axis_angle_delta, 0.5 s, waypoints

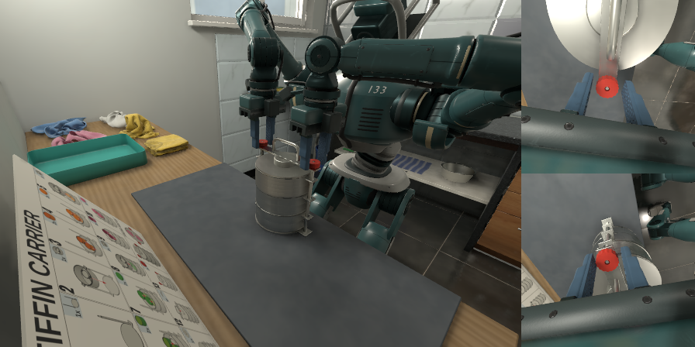R 406 -82 207, 0 0 -100, -100 8 0, 35. L 404 83 208, 0 1 -100, -99 14 0, 40. Base. Camera 815 368 433, -59 -66 -47, -75 66 1

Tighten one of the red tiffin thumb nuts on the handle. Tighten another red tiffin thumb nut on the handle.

right position: 0.1 0.0 0.1; rotation: 0.00 0.00 1.00 64.7
left position: 0.1 0.1 0.0; rotation: 0.00 0.00 1.00 64.8; gripper: 3.5
base: 0.0 0.0 0.0
